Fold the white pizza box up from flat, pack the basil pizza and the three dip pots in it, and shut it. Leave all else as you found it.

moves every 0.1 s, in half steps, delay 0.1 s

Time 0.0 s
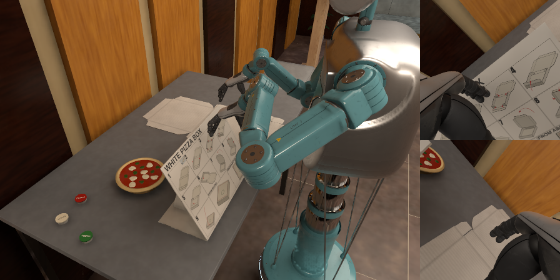C536 R523671556500600500404500528096t515488623i521606624m504606625e606663553 L514656471500600500596500473096t515512623i521394624m504394625e528625394

hold
B498498499
B494492497
B487483494
B481475491
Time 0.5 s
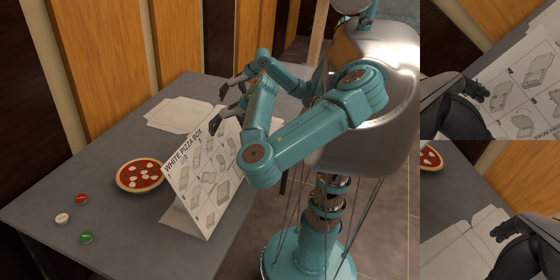C536 R527671560500600500404500529096t515488623i521606624m504606625e611663556 L517657475500600500596500472096t515512623i521394624m504394625e531625397

B475468489
B470462486
B466457484
B463453483
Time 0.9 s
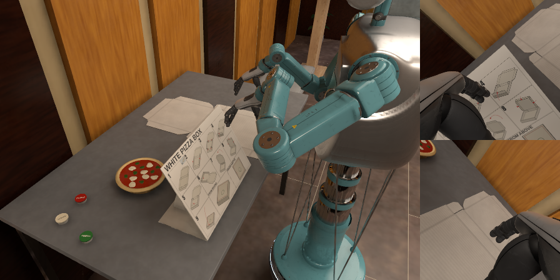C536 R548671575500600500405500533096t515488623i521606624m504606625e631663568 L534656491500600500595500468096t515512623i521394624m504394625e544625413

B460450482
B459448481
B459448481
B460450482
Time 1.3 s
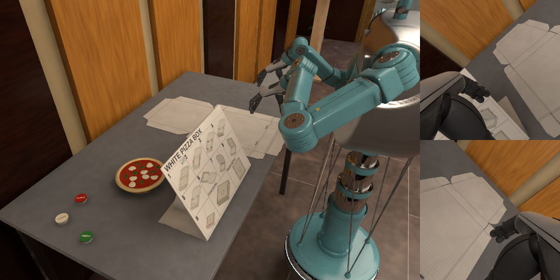C536 R578671596500600500407500538096t515488623i521606624m504606625e660663584 L559656513500600500593500462096t515512623i521394624m504394625e565625434

B462452482
B465455483
B469460485
B473466488
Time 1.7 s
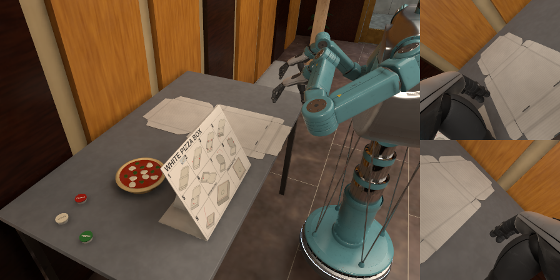C536 R605671613500600500410500543096t515488623i521606624m504606625e686663596 L582656530500600500591500458096t515512623i521394624m504394625e583625451

B478473490
B484480493
B491488496
hold
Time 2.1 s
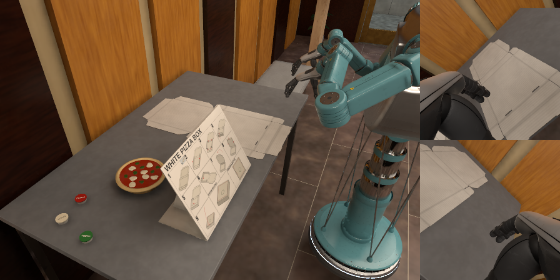C536 R618671620500600500411500545096t515488623i521606624m504606625e699663601 L594656538500600500590500456096t515512623i521394624m504394625e593625459

hold
hold
hold
hold
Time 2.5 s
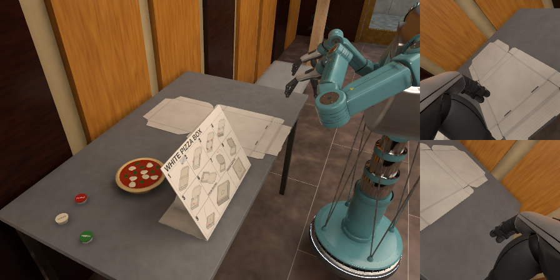C536 R618671619500600500411500545096t515488623i521606624m504606625e698663601 L593656538500600500590500456096t515512623i521394624m504394625e592625459

hold
hold
hold
Li499500500m500508500
Li497500500m500530494
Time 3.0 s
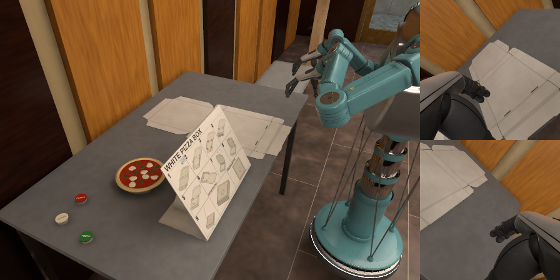C536 R618671620500600500411500545096t515488623i521606624m504606625e699663601 L593656538500600500590500456096t515512623i521394624m504394625e593625459

Li495500500m501553474
Li495500500m502553453
Lm502533456
Lm501511473
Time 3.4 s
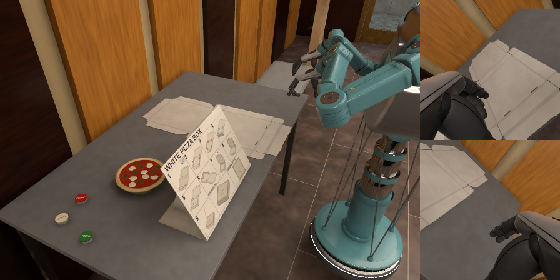C536 R618671620500600500411500545096t515488623i521606624m504606625e699663601 L593656538500600500590500456074t515512623i516395624m505452592e593625459

hold
Lm500500497
hold
hold
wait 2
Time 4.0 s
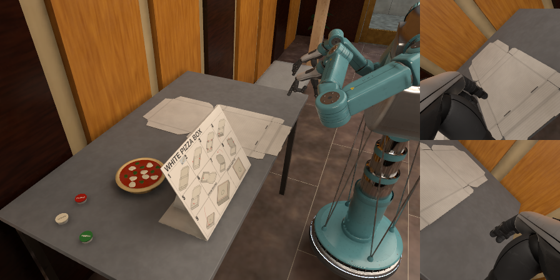C536 R618671620500600500411500545096t515488623i521606624m504606625e699663601 L593656538500600500590500456072t515512623i515395624m506456574e593625459

Rm500497500
Ri498500500m500480498
Ri496500500m500453483
Ri495500500m502443459
Ri496500500m502458453
Rm502482465
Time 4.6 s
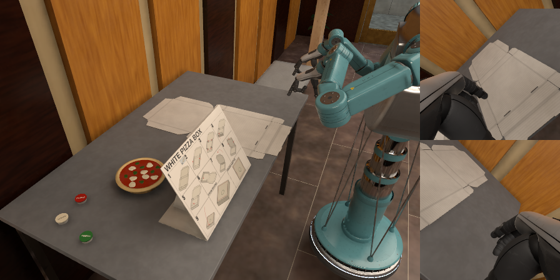C536 R618671620500600500411500545081t515488623i518606624m504561610e699663601 L593656538500600500590500456072t515512623i515395624m506456574e593625459

hold
hold
hold
hold
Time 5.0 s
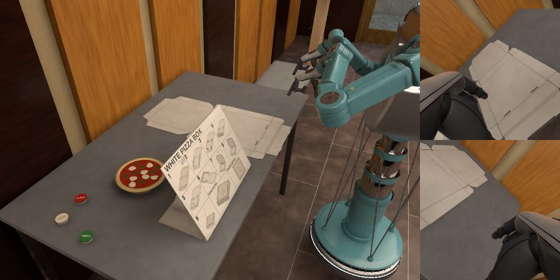C536 R618671620500600500411500545072t515488623i516605624m506543575e699663601 L593656538500600500590500456072t515512623i515395624m506456574e593625459

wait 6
R481498489500486502500i500496501e495494520 L471506489502514502500i500504501
R461494476500472504500t500506502i500490503m500500499e488486537 L445512479504528502500t500494502i500511503m500500499
R452492470500466504500t500502500i500494501e480484531 L431514473504534502500t500498501i500507502m500501500
R453494472500466506500t500507501i500494500e477488517 L431514473504534502500t500493501i500506500
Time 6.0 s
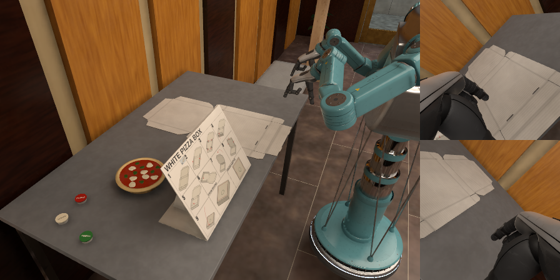C536 R611670616498600500404498530065t515491624i516598626m506543574e696661606 L584658534499600502581502442065t515509624i515403626m506456574e594620447

R455494474498468506500t500506500 L433514473504534504500i500503499m500500501
R455494474498468506500t500509501i500496500 L433512473504534504500t500492500i500503499
R452494470500466506500t500506500i500494499m500500501 L433512473506534504500t500490500i500505499
R452494470500466506500t500507500i500494498 L433514473506532504500i500506497
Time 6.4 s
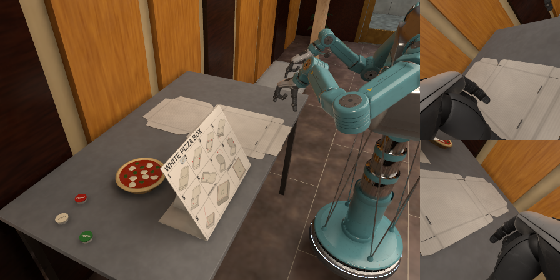C536 R601669610494600499400494505054t515499625i516593625m506543574e690658609 L570661529498600505564505423054t516500626i515407625m506456575e598615436

R453494472500466506500t500505499i500494496 L433514473504532504500t500495498i500507494
R455494474500466506500t500505497i500495493e467478520 L433514473504534502500t500494493i500506492
R455492474500466506500t499505492i499495492e465474520 L431512475504534504500t500495493i500504493
R455492474498468506500t499506490i499494490e463474514 L431512475504534504500t500494490i500504492
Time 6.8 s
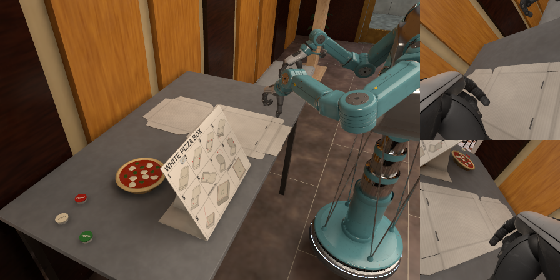C536 R591667604491600498402491480043t515506622i516584618m506543575e682654612 L555664523497600509544509410041t516492620i516416617m506456575e598611433

R453494472498468506500t501510485i500496492e461472514 L433514475504534504500t499495491i500504493
R457496474500470504500t501505491i501496492e463468520 L437512477504532504500t499495491i500504492
R473496485500480504500t501505493i501497495e479478515 L461508486502520502500t500495492i500504495
Rt499503500i500497500m500500499 L488502495502508502500t500497499i500502500m500500499
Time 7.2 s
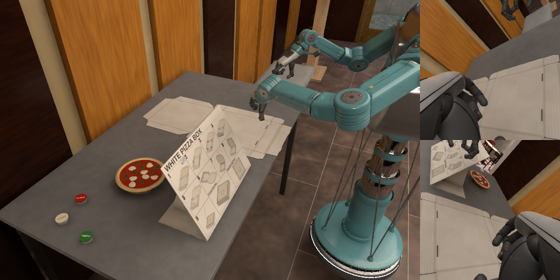C536 R582666599489599496409488461032t516515609i516578608m506543575e675648615 L543666519498599512524512404032t515486609i516422608m506456575e596613438

Rt500502498i500499499 Lt501492498i501507498m500500497
Rt500504499i500497499 Lt500499499i500502499m500500499
Rt500506498i501494497m500500497 Lt501496498i501504498m500500499
R498508500t500499499i500501500m500500501e498504504 L498508500t500502499i499497501m500500502e500514502
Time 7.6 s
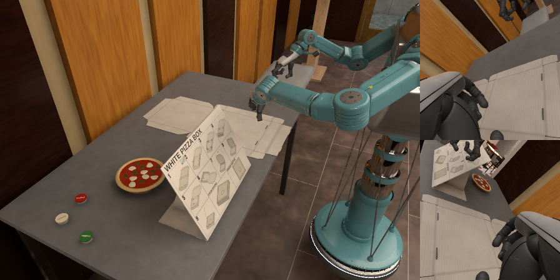C536 R583666599488599495409487460026t516519607i516575607m506543573e675648615 L543666519497599512523513404026t516482607i516426607m506456573e596613438

R500520500500500498500m500500501e498514508 L500520500e502534504
R500532500e499528512 L500534500e502552502
R500544500e501540512 L500544500e502562502
R500554500e502546510 L500552500e502566504
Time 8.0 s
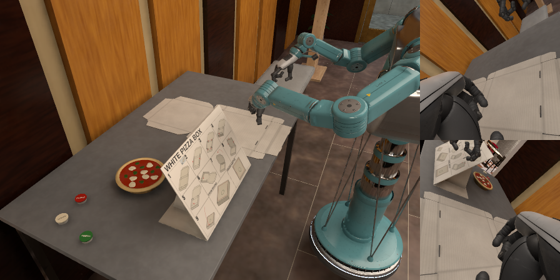C536 R582673599489599495409488460029t516517607i516577608m506543574e675653617 L543673519497599512523513404028t516483607i516423608m506456575e597623438

R500552500e502546508 L500552502498500498500e500560504
R500548500e500546508 L500548502e500556502
R500544502e498544508 L500544500500500500500e500554500
R500540502e498542508 L500540498e500550496
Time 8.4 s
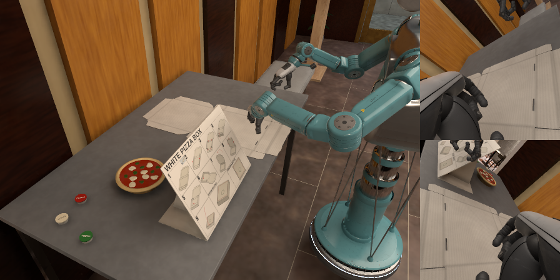C536 R582684599489599495409488460029t516517607i516577608m506543574e675663619 L543684519498599512523512403028t516483607i516423608m506456575e597636439

R500538500e498542508 L500538500e498548498
R500542498e498544508 L500542500e498548498
R500542500e498544508 L500544500e498550498
R500540500e496544510 L500540500e498550498
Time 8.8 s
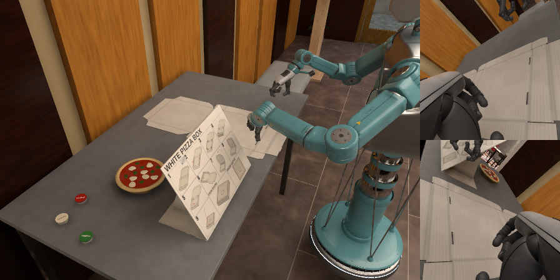C536 R582692599489599495409488460029t516517607i516577608m506543574e675672621 L543693519498599512523512403028t516483607i516423608m506456575e596646438

R500542500e496544510 L500542500e498550498
R500542500e496544510 L500542500e498550498
R498540500e496544510 L500540500e498550498
R500538500e497544512 L500540500e498550498
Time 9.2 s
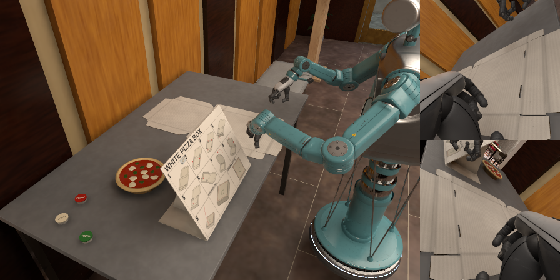C536 R582701599489599495409488460029t516517607i516577608m506543574e674682623 L543701519498599512523512403028t516483607i516423608m506456575e596657438

R500534500e497542514 L500534500e498548498
R500526500e495538514 L500524500e498544496
R500514500e497522512 L500514500e500530498
R500502500e498506508 L500504500e502514500
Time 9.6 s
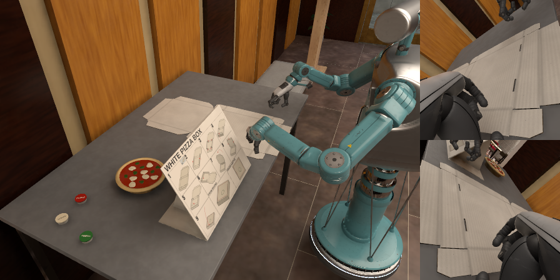C536 R582707599489599495409488461029t516517607i516577608m506543574e673689626 L543707519498599512523512403028t516483607i516423608m506456575e595666437

hold
L502502500500500500500
L500502500
hold
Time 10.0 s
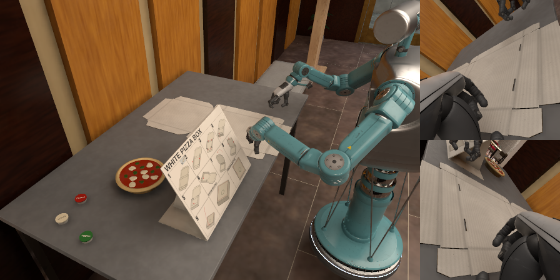C536 R582706599489599495409488460029t516517607i516577608m506543574e673689626 L543707519497599512523512404028t516483607i516423608m506456575e596666437

R500510498 L500508502
R500524496 L502522504
R500536496 L502534504
R498538496500500502500 L502538504
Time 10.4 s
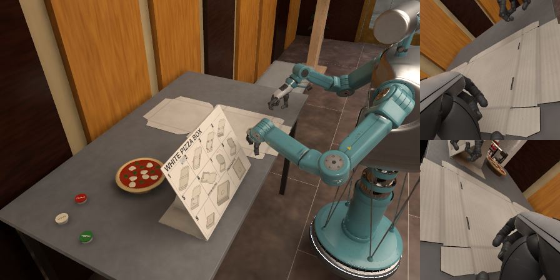C536 R582711598489599495409488460029t516517607i516577608m506543574e674690625 L543710519498599512523512404028t516483607i516423608m506456575e596668438

R498530496 L502528504500500502500
L500514502
L500504500
hold
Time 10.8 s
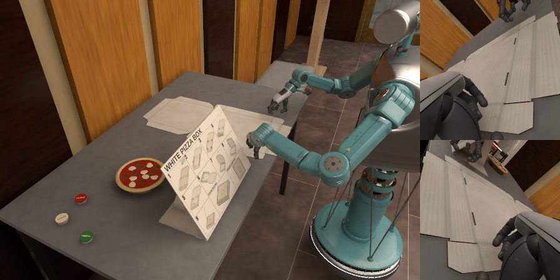C536 R582714598488599495409487460029t516517607i516577608m506543574e676691624 L543714520497599512523512403028t516483607i516423608m506456575e597669439

hold
R500518500 L502516502
R498532500500500498500 L502532506
R498534500 L502536506
R498528498 L500528506
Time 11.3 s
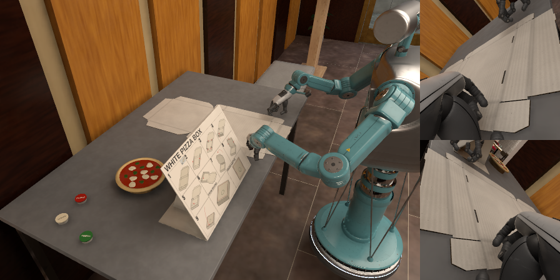C536 R582719598489599495409488460029t516517607i516577608m506543574e676692623 L544719521497599512523512403028t516483607i516423608m506456575e597671440

R500520498 L502518504
R498512498 L502512502
L502508502
L500508502500500498500t500501500
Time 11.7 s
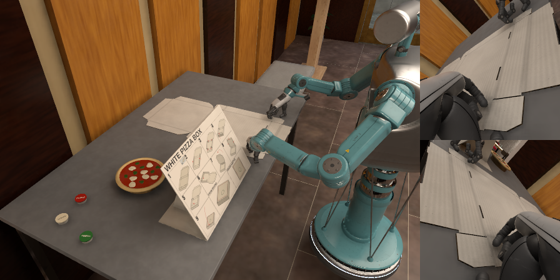C536 R582721597489599495409488460029t516517607i516577608m506543574e676693622 L544721521496599512523513404028t515483607i516423608m506456575e598672441

hold
Lt501501500
L502508500
R496506494 L504506506
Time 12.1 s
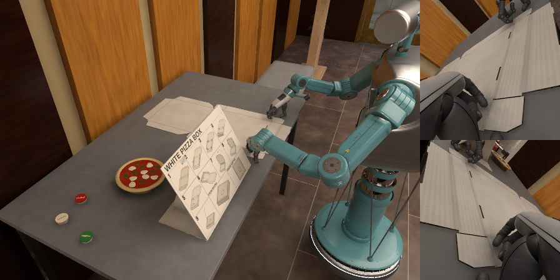C536 R582722597489599496409488460029t516517607i516577608m506543574e676693622 L544721521497599512523512404029t515483607i516423608m506456575e597672441

R493504488 L507504512t502501500
R493502486 L509504516
R493502488t501500500 L509502514
R496500490 L507500512
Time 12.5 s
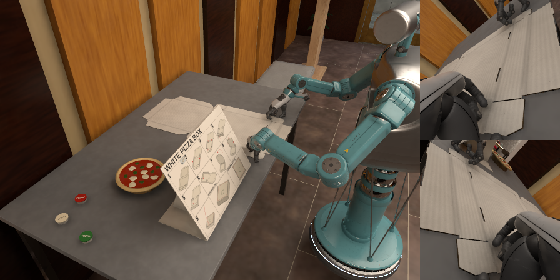C536 R581721596490599496409489460030t514515607i516577608m506543574e675693621 L545721523497599511523512403030t514485607i516423608m506456575e597673442

R500498492 L508500510t504499500
R518498493t503502500 L527500511t505498499
R538498496 L547500512
R548498498t505502499 L557500513t506497499
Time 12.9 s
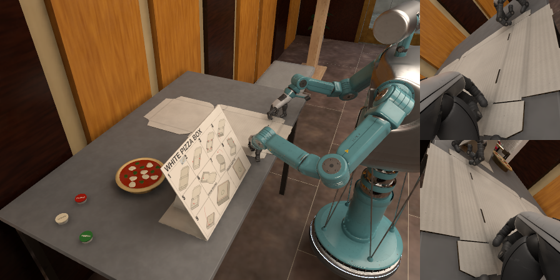C536 R585721596489599496409489460030t513515608i516577608m506543574e679694623 L549721524497599511523512403030t514485607i516423608m506456575e599673439

R550500498t506503499 L557500513
R550500498t507503498 L555500513t506497498
R550500496 L557500513t506496498
R550500496t507503498 L557500513
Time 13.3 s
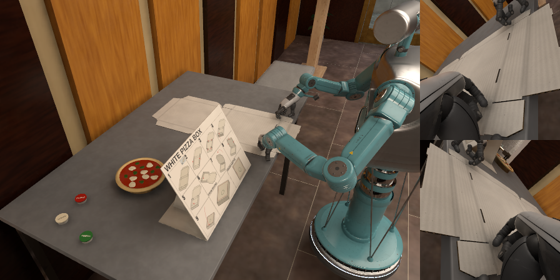C536 R595721597489599496409488460030t513515608i516577608m506543574e689695626 L559721525497599511523512403030t514485607i516423608m506456575e602672435

R550498496t507503498 L559498515t507496498
R550498496t508504498 L559498515
R550498496 L559498515t507496497
R550498494t508504497 L559498515
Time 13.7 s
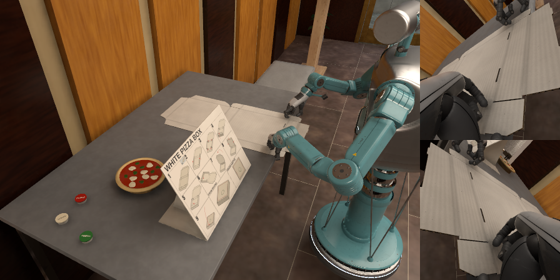C536 R606721599489599496409489460030t515516608i516577608m506543574e700695629 L570721526497599511523512403029t515484608i516423608m506456575e605672432

R550498494 L559498515
R548498494 L559498517
R548498492 L559498517t507497497
R548498492t507504497 L559498517
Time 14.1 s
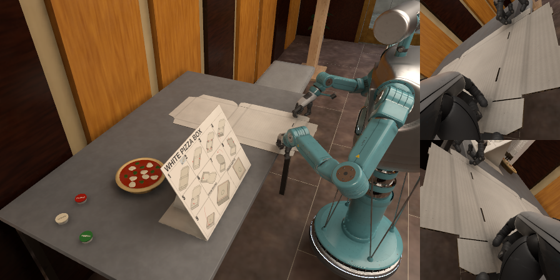C536 R617721600489599496409489460029t516516607i516577608m506543574e711692632 L580721527496599511522512403029t515483607i516423608m506456575e608673430

R550498492t507504496 L559496517
R550498492 L561496517
R546496492t507503496 L557496517t507497496
R525496489 L539496516
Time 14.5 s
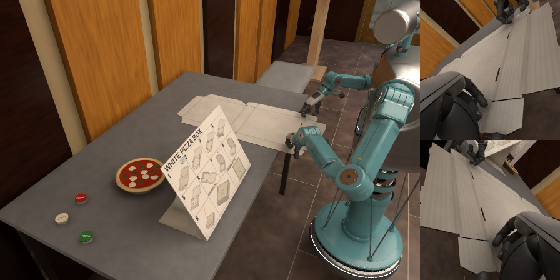C536 R628721601489599496409489459028t516517607i516577608m506543574e722687634 L591721528496599511522511403029t515483607i516423608m506456575e611675429

L521496513
R497498486 Lt508497496
hold
hold
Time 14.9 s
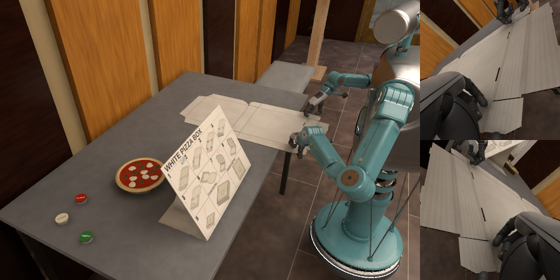C536 R629721602489599496409489459028t515517607i516577608m506543574e724687635 L592721528497599511522511403028t516483607i516423608m506456575e612675429

hold
R500494498t508502497e504504494 L502494502504500498500
R500494510494498502500 L496494492506502498500
R495498510492486506500t506501497 L492500496510514498500t506499497
R486504509491474512500t503499498 L488504507514526499500t503501498
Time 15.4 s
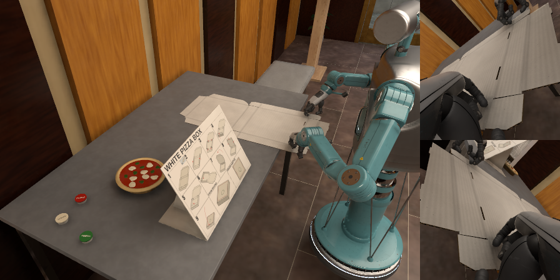C536 R630721603488599493411487457026t521519605i516577608m506543574e725684636 L591721527498599514520514403025t521480605i516423608m506456575e611672426

R482506507489468515500t503498498 L483506511518532499500t502503499
R482506509489468515500t501497499 L482506509518532499500t501504499
R482508509489468515500t500496499 L480506507518532501500t500504499
R483508511489468515500t493497501 L480508509518532501500t494503501
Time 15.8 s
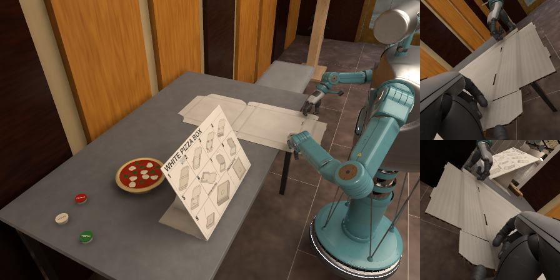C536 R626722604481597482425474439026t524520605i516577608m506543574e721682640 L588722529503597526497526403026t524481605i516423608m506456575e607669428

R482506505491470514500t492497501 L485508513518530499500t493503501
R482504499493474512500 L491504516516524499500
R483504485494484506500 L503502522508516500500t497501500
R485502477498496500500 L511502527500506502500
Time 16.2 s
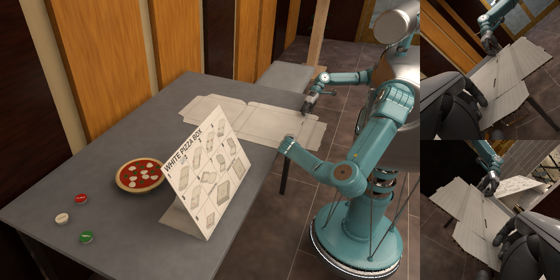C536 R622723604477593471441463428029t516517607i516577608m506543574e715685639 L586723533509593536478537410029t517483607i516423608m506456575e606674433

R489500481510504492500 L509500522486496503500t499500500
R492494490521510483500 L503494512474488505500
R494492496527514477500 L498492506466486508500
R494492496527514475500 L498492506464488508500i500499500
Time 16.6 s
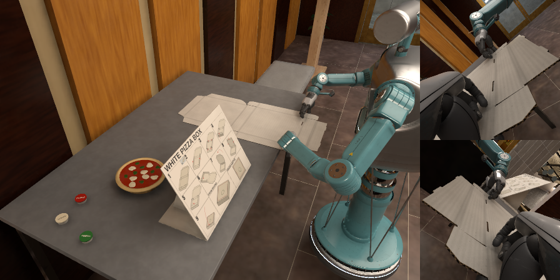C536 R620723601484597481436475427029t516516607i516577607m506543574e710684641 L587723536506597524481525405029t516484607i516423608m506456575e601673437

R494492496527512475500 L498492506464488506500i500499500
R494490496527510475500 L498490506462488506500
R496490496527510473500t501501499 L500490506460490506500
R496490496527510471500t501502499 L502490508460490506500t502499499i499498502
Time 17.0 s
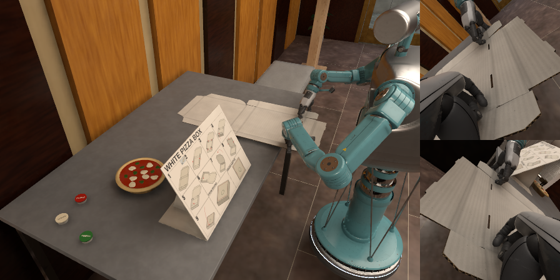C536 R619721601501600500428501431030t515515608i517576606m506543574e700683641 L586721536500600499488499401029t515484608i517424606m506456575e595673445

R494490494527510471500t502502499 L502490510460488504500
R494490490526512469500i499502502 L505490512460488502500t503498498i499497502
R491490486526512469500t503502498 L507490514460488502500i499496502
R491492484524512469500t503502498i499504503 L509490516460488502500i499495503
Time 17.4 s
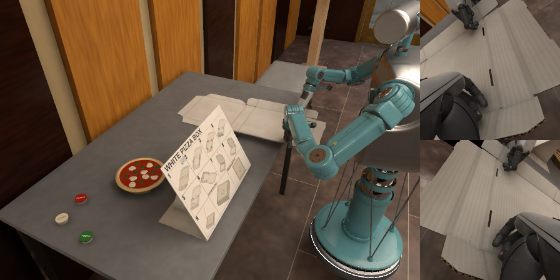C536 R619719601522596517426528439029t515516608i517575606m506543574e685683639 L587719536499596472496472404028t515484608i517425606m506456575e590673458

R489492479522514469500i499505503 L511492521462488500500
R485492473521516471500i498505502e417482472 L513492527464484498500i499495502
R478494461515520477500t502502497e423474478 L518494539474478497500t502499498i499495501
R472498453507524488500i499506501e439480477 L523498551486476499500i499494501
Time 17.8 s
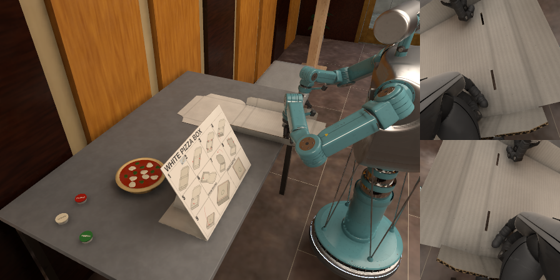C536 R617717598543586527427551454027t516517607i516575608m506543574e670680634 L588717540504586449507449414028t516483607i516425608m506456575e586673474

R472502453496524504500t502501497e473498481 L523502551506478500500
R478506463491518516500i498507501 L518506539518482503500i499494501
R493504486496504504500t501500498i499505500 L509504514504496500500
R508500510505490486500 L497500488484510495500
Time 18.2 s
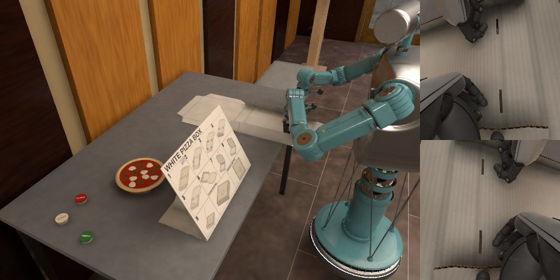C536 R613717590542589519419546464029t516518606i516579609m506543574e667680632 L591717548510589455520454414030t516483607i516421609m506456575e588675478

R519500529507480484500 L488500469482520495500t502500498i500499500
R526504539504474492500t500499499i499499500 L486504455494526498500i500501499
R526508535494476506500t500498499i500498499 L488508457510524500500i500502499
R521512527485480517500i500497499 L490510466522520499500t499502499i500502499
